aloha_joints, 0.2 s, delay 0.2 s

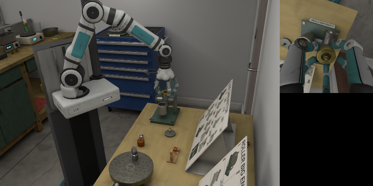R joints -62 20 109 0 51 -25, 292 439 144, 0 0 -100, 4 100 0, 59, tips 0 -38 146, 36 -12 147, 22 31 147, -22 30 146, -36 -11 146. Torso joints 675. Base. Camera 1330 -375 831, -75 47 -46, 56 83 -7
[-1.083, 0.346, 1.906, 0.000, 0.890, -0.444, 0.38, 0.000, -0.038, 0.146, 0.036, -0.012, 0.147, 0.022, 0.031, 0.147, -0.022, 0.030, 0.146, -0.036, -0.011, 0.146, 0.675, 0.000, 0.000, 0.000]

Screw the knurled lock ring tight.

[-1.084, 0.346, 1.905, -0.003, 0.891, -1.289, 0.37, 0.000, -0.038, 0.146, 0.036, -0.011, 0.147, 0.022, 0.030, 0.147, -0.022, 0.030, 0.146, -0.035, -0.011, 0.146, 0.675, 0.000, 0.000, 0.000]
